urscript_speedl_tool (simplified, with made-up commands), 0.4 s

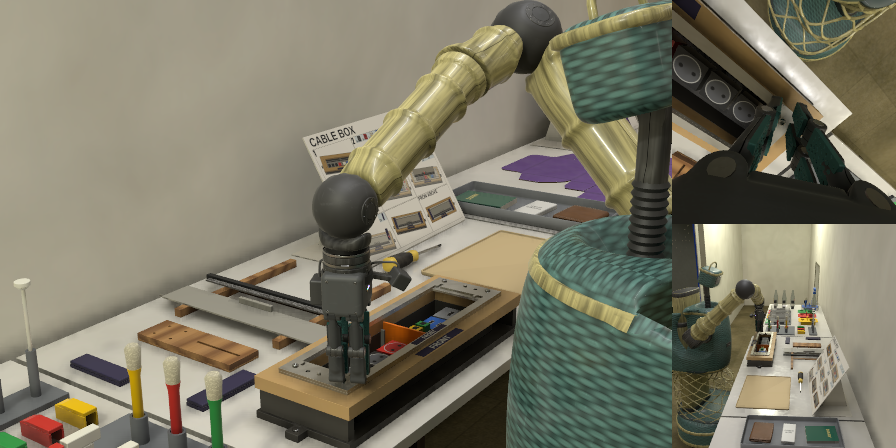R 6 595 1228, 1 100 0, -21 0 -98, 17. Base. Camera 698, -1 30 95, 100 2 0

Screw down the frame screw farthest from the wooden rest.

speedl(in_tool([-0.009, -0.017, 0.002, 0.00, 0.00, -2.10]), a=5)
rq_move(216)
set_base([0.000, 0.000, 0.000])
